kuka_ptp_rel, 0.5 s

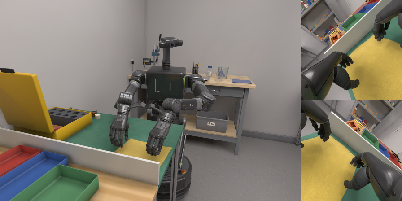R joints 72 3 -33 64 19 -79 27, 718 -64 832, 4 7 -100, 100 6 4, 58, tips 15 10 124, 21 83 126, 4 83 125, -12 84 122, -28 86 109. L joints 89 19 -68 57 60 -60 23, 735 101 833, 2 -7 -100, -97 25 -4, 58, tips 15 -11 124, 21 -83 125, 4 -83 125, -12 -84 122, -27 -83 111. Torso joints 172. Base. Camera 1499 306 1307, -92 -27 -29, -29 96 2

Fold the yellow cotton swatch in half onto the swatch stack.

R: PTP_REL {A1 -1.31, A2 -1.55, A3 -0.96, A4 -3.36, A5 -1.22, A6 3.54, A7 0.26}
R: GRIP(58.5)
L: PTP_REL {A1 -2.55, A2 0.43, A3 0.23, A4 -1.52, A5 -0.31, A6 2.76, A7 -1.85}
L: GRIP(57.7)
